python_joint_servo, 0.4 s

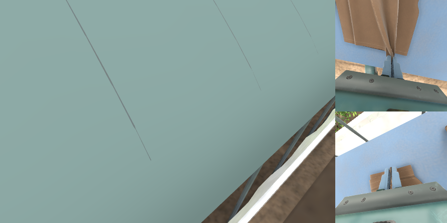R joints 96 32 -100 68 67 -58 75, 708 -240 76, 63 -9 -78, -42 -88 -24, 7. L joints 118 -10 -93 96 116 -80 78, 274 -138 125, 1 -1 -100, -41 -91 0, 4. Torso joints 262. Base. Camera 811 -1339 1065, -30 69 -66, 91 42 2
right.servo_j([1.669, 0.563, -1.746, 1.189, 1.162, -1.021, 1.314])
right.gripper.move(0.007)
left.servo_j([2.059, -0.169, -1.629, 1.674, 2.029, -1.389, 1.361])
left.gripper.move(0.004)
torso.move(0.262)
base.move(0.000, 0.000, 0.000)

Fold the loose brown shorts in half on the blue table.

right.servo_j([1.612, 0.634, -1.731, 1.232, 1.148, -0.926, 1.341])
left.servo_j([1.990, -0.277, -1.713, 1.636, 1.965, -1.299, 1.378])
left.gripper.move(0.000)
